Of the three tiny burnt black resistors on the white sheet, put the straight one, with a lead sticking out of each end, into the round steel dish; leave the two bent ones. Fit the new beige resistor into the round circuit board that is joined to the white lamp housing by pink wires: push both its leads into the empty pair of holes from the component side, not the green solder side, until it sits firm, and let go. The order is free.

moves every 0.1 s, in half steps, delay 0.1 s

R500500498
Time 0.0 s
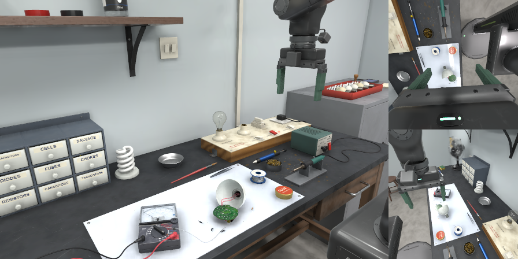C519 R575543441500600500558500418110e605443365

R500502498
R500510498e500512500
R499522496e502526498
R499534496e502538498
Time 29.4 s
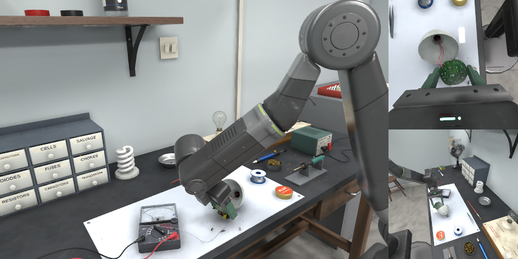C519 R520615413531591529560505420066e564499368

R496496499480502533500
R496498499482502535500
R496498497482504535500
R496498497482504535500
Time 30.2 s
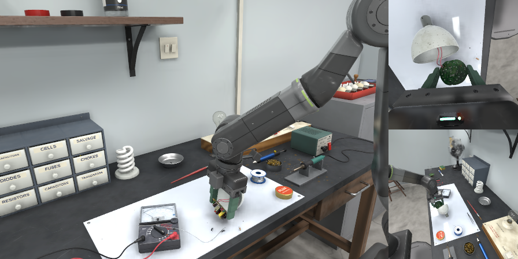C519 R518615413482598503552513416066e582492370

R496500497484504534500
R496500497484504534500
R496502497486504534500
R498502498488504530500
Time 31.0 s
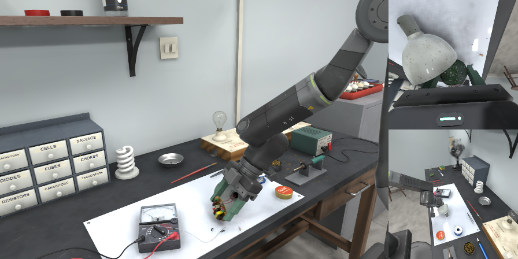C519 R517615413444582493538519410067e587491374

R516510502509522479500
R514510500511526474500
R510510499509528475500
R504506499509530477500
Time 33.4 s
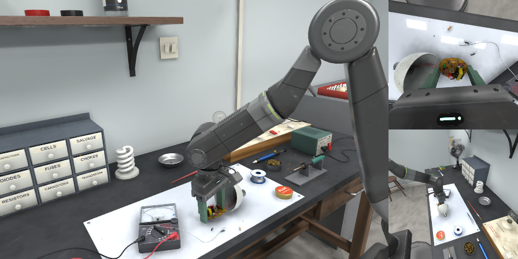C519 R513621416504600506434507425066e565499374

R502500498500500500509
hold
hold
hold
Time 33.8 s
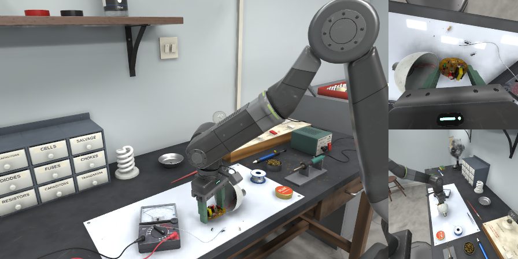C519 R513621416504600506434507425066e565499374

hold
hold
hold
hold
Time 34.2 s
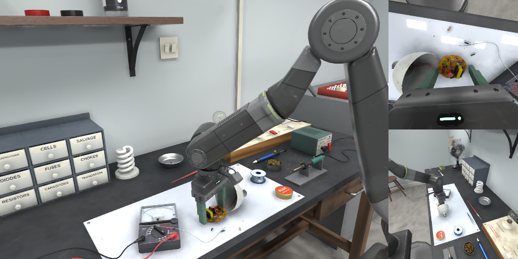C519 R513621416504600506434507425075e565499374

hold
hold
hold
R502494500
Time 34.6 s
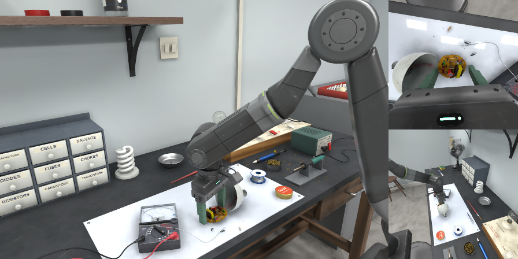C519 R513621416504600506434507425075e565499374

R502484500
R502464500
R500448498
R500448498
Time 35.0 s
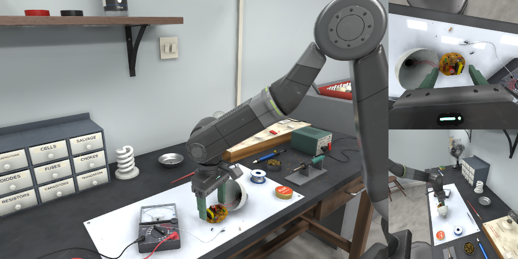C519 R513615416504600506434507425075e569497373

R502458500
R502476500
hold
hold
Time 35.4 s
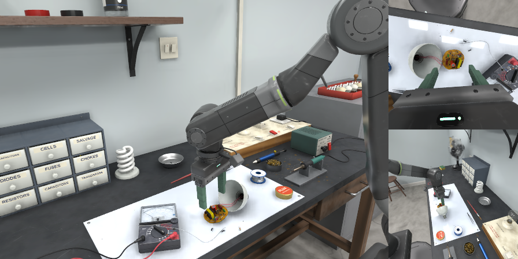C519 R513609416504600506434507425075e572496372

hold
hold
R505496495501494494493
R511494490504486487483
R516494484511472476500
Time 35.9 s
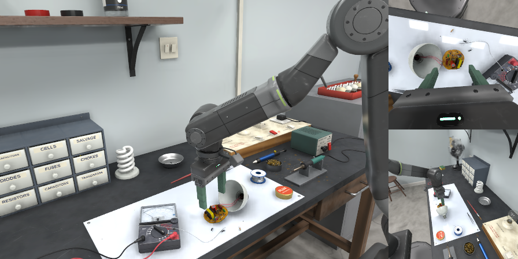C519 R513609416507600507437510423075e571496371

R524494481515460464474
R525496478518448455500
R528498480521440449487
R528498482523438446500
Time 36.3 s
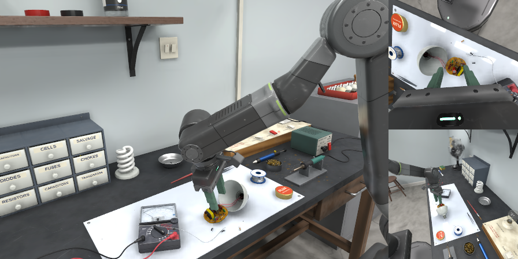C519 R518608412529592524471533410042e565498366

R526500484523438444491
R524502485521438445500
R522502483521438447491
R520502483523438446500
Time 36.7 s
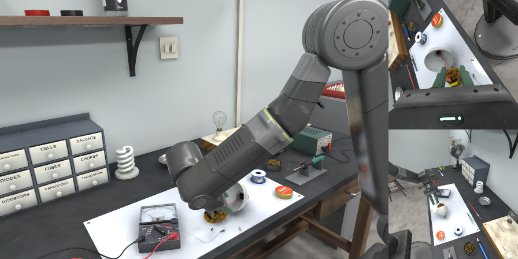C519 R523608408544570556530547417024e557502358

R518504483523438446491
R514506484523438446500
R514508482521438447500
R514512482521440447500
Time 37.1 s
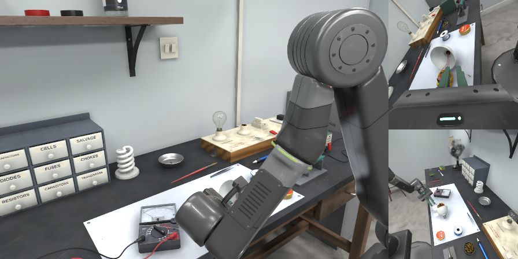C519 R526609405533541585580536452015e550507349

R513518480522442451500
R513524480518450457500
R514528484514462466500
R513526490507476479500
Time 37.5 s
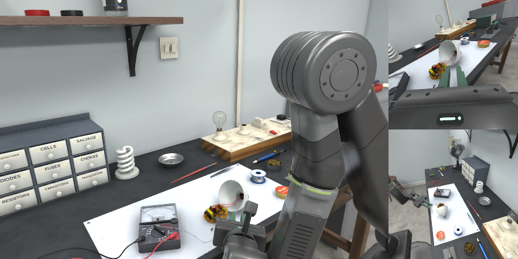C519 R529614401506520598599507492015e541514341

R511522494503488490500
R508512497
R502504500500498500500
hold
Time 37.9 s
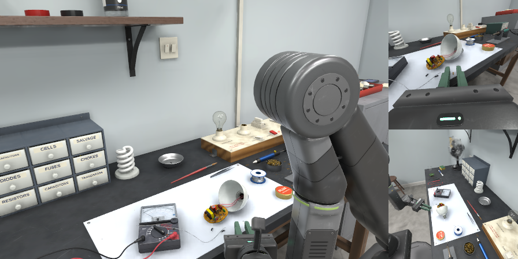C519 R530618399499517598600500501015e538518339

hold
R503502504
R501506506
R501508508
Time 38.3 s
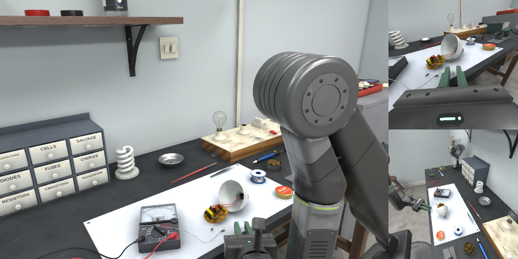C519 R530618400499517598600500501015e537518340

R501508508
R503508506
R503506504
hold
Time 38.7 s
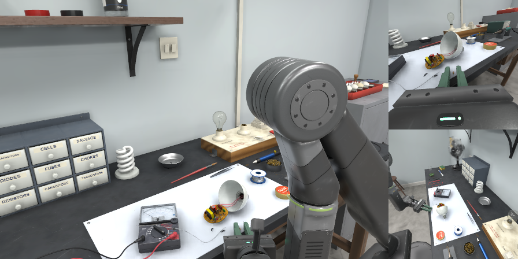C519 R530620401499517598600500501015e535520341

hold
R500498500500500500485
hold
hold
hold
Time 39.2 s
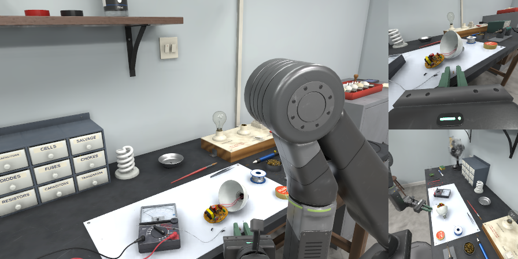C519 R530620402499517598600500501004e535520341

hold
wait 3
R502494500
R502486500
R501472504496502503500
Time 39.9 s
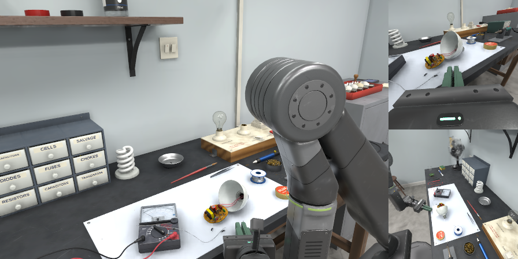C519 R530619402499517598600500501004e536519342

R495458511488506504500
R489450522475512507500
R484450530459520512500
R479460537444528518500
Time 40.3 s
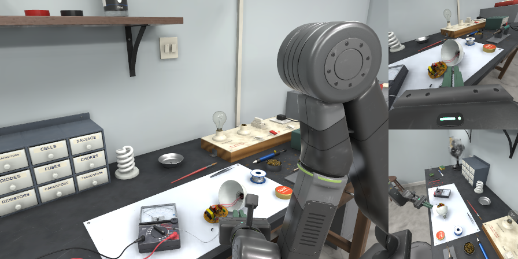C519 R528609406507535593600504491004e554504350

R473474540432534521500
R469488540426536522500
R469498537426536522500
R468504535426536522500
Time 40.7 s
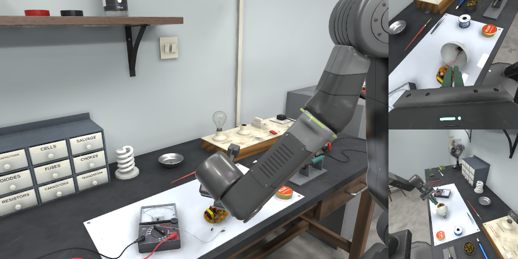C519 R521606415518579559592508462004e571495361

R468510531426536522500
R470516528434532519500
R475518524446526515500
R484518518463518511500
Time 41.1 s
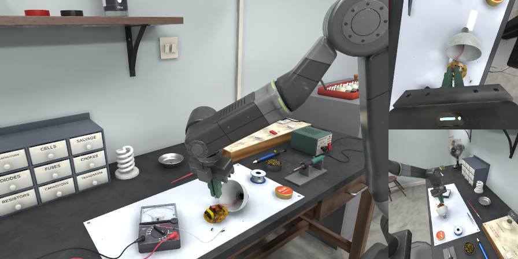C519 R514609422513599511580496440004e569497373

R491514511477512507500
hold
R502502500
R502500498500500500500
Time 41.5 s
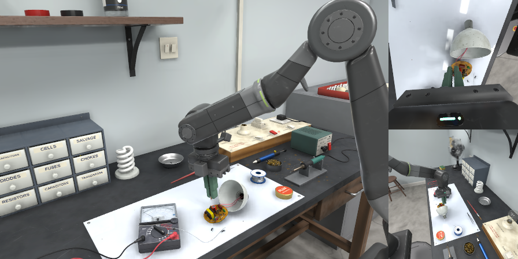C519 R513611423510599500577492436004e567499377

hold
R502500500
R504502499
R506506499
R506512499
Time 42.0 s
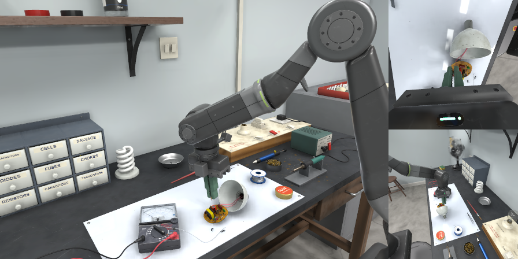C519 R513612423510599500577492436004e566499378

R508516499
R508514499
R506510499
R504506499
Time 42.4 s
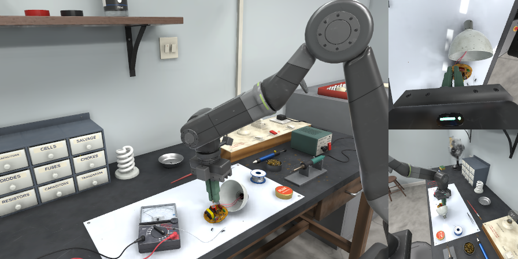C519 R515615423510599500577492436004e566500378

hold
hold
R500500498
hold
hold
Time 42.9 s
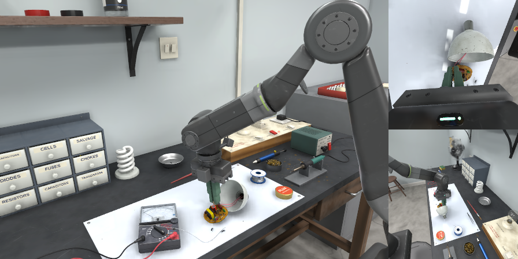C519 R515616423511599500577492436004e565500378

R502498500
hold
R502500500
R502502500
R502502500
R502502500
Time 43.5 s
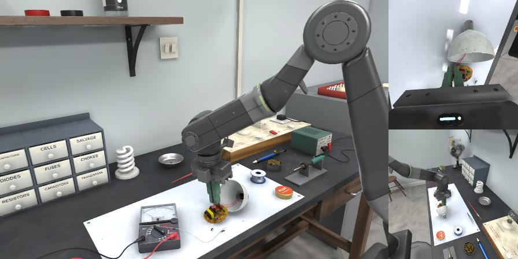C519 R515616423511599500577492436004e565500378

R502504500
R502504500
R502504500
hold
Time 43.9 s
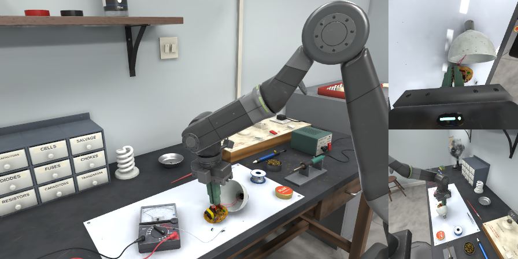C519 R515617424510599500577492436004e565500379

R504502497498500502500
R504504497499500504500
R502504500497500504500
R500504500495500507500
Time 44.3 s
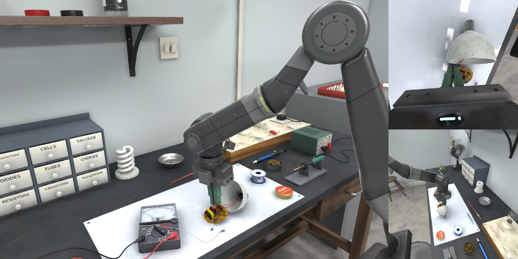C519 R516618424508600498577492437004e565500379

R500504500495500509500
R502502498497500508500
R502502498497500506500
R502504500495500507500
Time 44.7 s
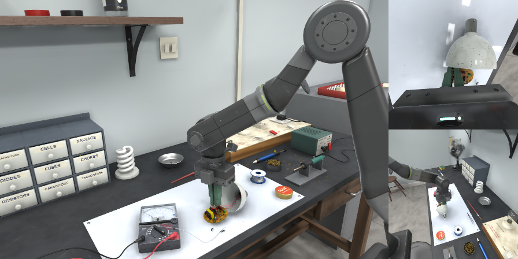C519 R515619424503600495577495437004e566500380

R502504500
R502502500499500504500
hold
hold
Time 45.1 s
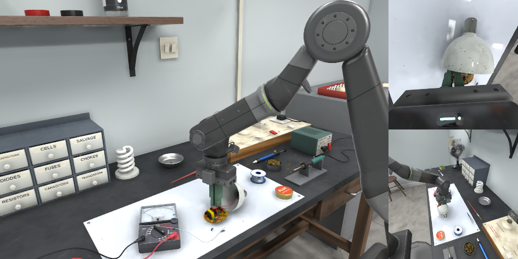C519 R516620424499600493577496437004e567500381

R500500498
hold
hold
hold
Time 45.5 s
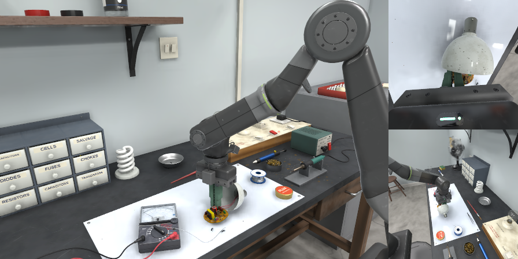C519 R515620424500600493577496437004e567500381

R502500500
R502502500
hold
hold
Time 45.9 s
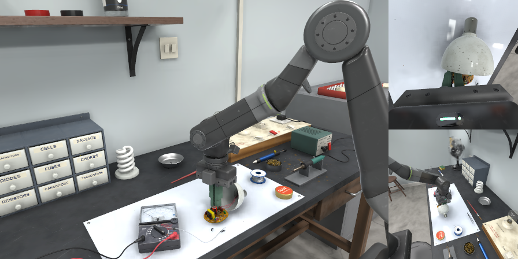C519 R516620424499600493577496437004e567500381

hold
R500498498502500498500
R500496498503500494500
R500494498505500491500
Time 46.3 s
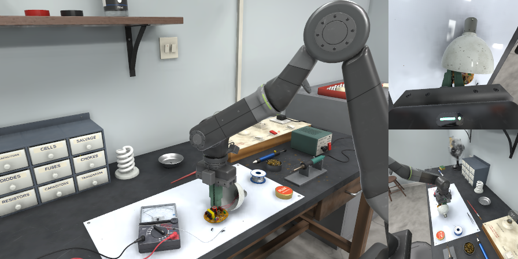C519 R516620424502600494577495437004e566500381

R500490498507500491500
R500488498507500489500
R500488498507500489500
R500490498507500491500
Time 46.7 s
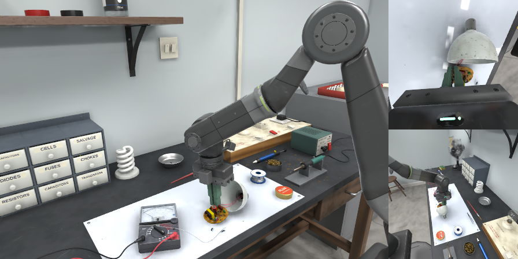C519 R515618424509600499577492436004e565500379

R502492498505500493500
hold
hold
hold
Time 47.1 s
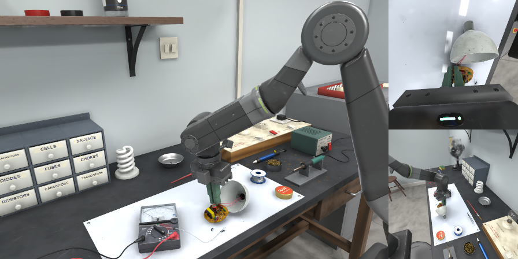C519 R515617424513599501576491436004e564500378

hold
hold
R500500500
R502502500498500502500
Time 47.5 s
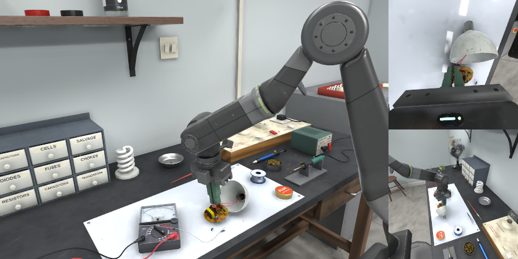C519 R515617424512599501576491436004e564500378

R502502500
R502502500499500504510
R502502500498500502505
hold
